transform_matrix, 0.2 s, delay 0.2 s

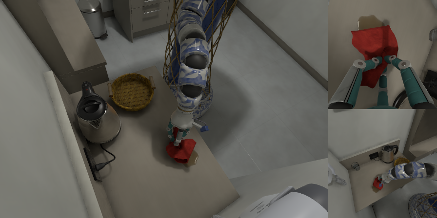R 542 -595 62, 39 -30 -87, -18 -95 25, 4, tips 0 -8 146, 9 7 148, -8 8 146. Camera 663 -805 736, -35 31 -88, 48 87 11
matrix: 0.902 -0.178 0.394 0.542 -0.056 -0.952 -0.300 -0.595 0.428 0.249 -0.869 0.062; gripper: 0.004; thumb: 0.000 -0.008 0.146; index: 0.009 0.007 0.148; middle: -0.008 0.008 0.146

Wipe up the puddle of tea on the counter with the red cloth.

matrix: 0.901 -0.171 0.399 0.585 -0.051 -0.954 -0.295 -0.613 0.431 0.245 -0.868 0.025; gripper: 0.027; thumb: 0.000 0.016 0.131; index: -0.023 -0.014 0.120; middle: 0.020 -0.011 0.123
